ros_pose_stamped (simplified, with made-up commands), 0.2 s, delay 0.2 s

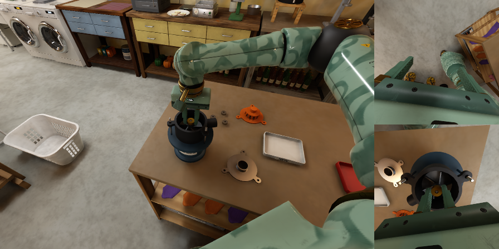R 465 -190 175, -1 0 -100, 51 86 -1, 25. L 404 401 358, 0 0 -100, 0 -100 0, 110. Base. Head -23 48. Camera 122 -31 574, 61 -26 -74, -39 -92 0
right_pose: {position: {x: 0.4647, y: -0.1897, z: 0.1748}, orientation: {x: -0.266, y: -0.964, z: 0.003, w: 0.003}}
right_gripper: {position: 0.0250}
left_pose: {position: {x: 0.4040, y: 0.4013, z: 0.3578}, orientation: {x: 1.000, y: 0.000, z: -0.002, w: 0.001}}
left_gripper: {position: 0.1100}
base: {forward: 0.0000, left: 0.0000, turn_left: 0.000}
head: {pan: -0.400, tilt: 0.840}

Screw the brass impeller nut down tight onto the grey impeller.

right_pose: {position: {x: 0.4650, y: -0.1894, z: 0.1775}, orientation: {x: -0.368, y: -0.930, z: 0.003, w: -0.001}}
right_gripper: {position: 0.0120}
left_pose: {position: {x: 0.4039, y: 0.4016, z: 0.3577}, orientation: {x: 1.000, y: 0.000, z: -0.002, w: 0.001}}
base: {forward: 0.0000, left: -0.0001, turn_left: 0.000}
